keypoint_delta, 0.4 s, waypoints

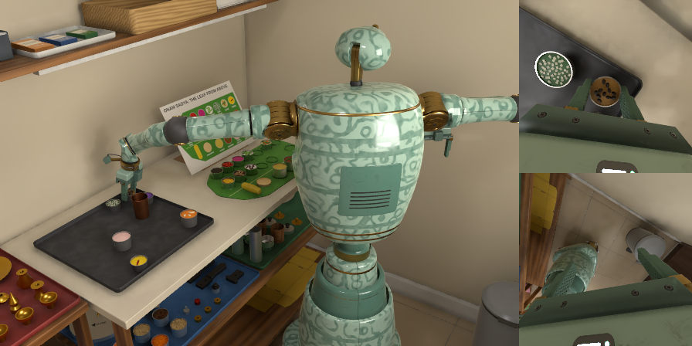R 647 902 1790, 0 100 0, 100 0 8, 110. L -518 967 1653, -19 98 6, 32 1 95, 49. Base. Camera 994, -1 47 88, 100 3 0

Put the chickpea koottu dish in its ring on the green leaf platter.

R500500500 L503454502497500491504500510 B500500500
